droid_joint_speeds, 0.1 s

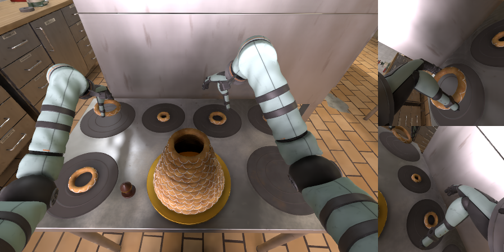R joints 71 20 -11 83 73 -115 43, 651 -87 179, 1 1 -100, 87 49 1, 81, tips 13 -25 94, 17 103 95, 4 104 96. L joints 60 30 3 73 52 -98 35, 704 315 106, 4 0 -100, -100 -1 -4, 81, tips 12 11 103, 18 -85 106, 3 -85 106. Torso joints 163. Base. Head 0 33. Camera 205 1 516, 69 0 -72, 0 -100 0

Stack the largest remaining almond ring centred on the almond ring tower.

[0.00, -0.05, -0.11, -0.63, -0.79, 0.72, 0.03, 0.00, 0.000, 0.000, 0.000, 0.000, 0.000, 0.000, 0.000, 0.000, 0.000, -0.05, -0.11, 0.04, 0.70, 0.66, -0.80, 0.12, 0.15, 0.000, 0.000, 0.000, 0.000, 0.000, 0.000, 0.000, 0.000, 0.000, 0.000, 0.000, 0.000, 0.00, 0.00, 0.00]
